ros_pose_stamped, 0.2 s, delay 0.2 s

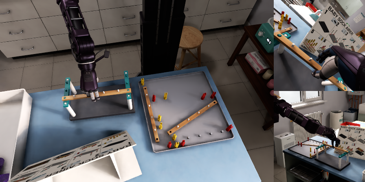R 445 -420 147, 2 -1 -100, 100 -6 2, 30, tips 13 18 104, 20 61 105, 6 61 105, -8 35 54, -19 34 48. Base. Camera 879 -307 809, -53 7 -84, 17 99 -3
pose: {position: {x: 0.4454, y: -0.4197, z: 0.1469}, orientation: {x: 0.727, y: 0.687, z: 0.003, w: 0.010}}
gripper: {position: 0.0298}
thumb: {thumb_x: 0.0126, thumb_y: 0.0182, thumb_z: 0.1043}
index: {index_x: 0.0197, index_y: 0.0607, index_z: 0.1055}
middle: {middle_x: 0.0056, middle_y: 0.0606, middle_z: 0.1054}
ring: {ring_x: -0.0084, ring_y: 0.0346, ring_z: 0.0541}
little: {little_x: -0.0185, little_y: 0.0340, little_z: 0.0478}
base: {forward: 0.0000, left: 0.0000, turn_left: 0.000}

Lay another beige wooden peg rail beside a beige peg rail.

pose: {position: {x: 0.4471, y: -0.4185, z: 0.1662}, orientation: {x: 0.730, y: 0.684, z: 0.003, w: 0.010}}
thumb: {thumb_x: 0.0127, thumb_y: 0.0177, thumb_z: 0.1044}
middle: {middle_x: 0.0056, middle_y: 0.0600, middle_z: 0.1055}
ring: {ring_x: -0.0084, ring_y: 0.0336, ring_z: 0.0553}
little: {little_x: -0.0183, little_y: 0.0341, little_z: 0.0477}
base: {forward: -0.0001, left: 0.0000, turn_left: 0.000}
